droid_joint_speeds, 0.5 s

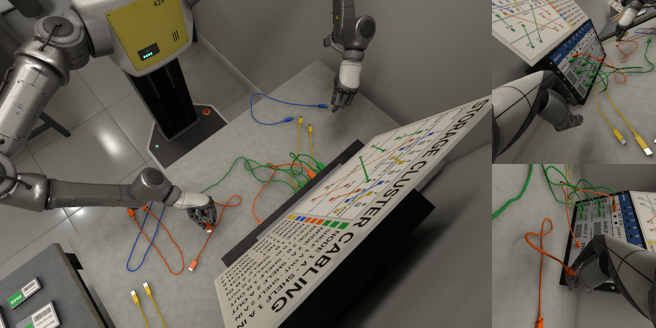R joints 78 68 -118 112 -25 -31 71, 643 -233 95, 63 -23 -74, 39 92 4, 3, tips 16 37 134, 17 65 135, 7 49 67, -11 46 60. L joints 97 86 -132 105 20 19 68, 623 348 192, 13 -21 -97, -66 71 -25, 11, tips 15 -31 134, 16 -70 135, 7 -47 80, -11 -43 71. Torso joints 692. Base. Camera 830 -220 941, -29 24 -93, 65 76 -1

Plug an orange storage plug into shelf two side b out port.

[0.22, 0.15, -0.20, 0.39, 0.91, -1.05, 0.16, 1.00, -0.001, 0.001, 0.000, 0.000, 0.000, 0.000, 0.000, 0.000, 0.000, 0.000, 0.000, 0.000, 0.00, 0.00, 0.00, 0.00, 0.00, 0.00, 0.00, 0.89, 0.000, 0.000, 0.000, 0.000, 0.000, 0.000, 0.000, 0.000, 0.000, 0.000, 0.000, 0.000, 0.001, 0.000, 0.000, 0.000]
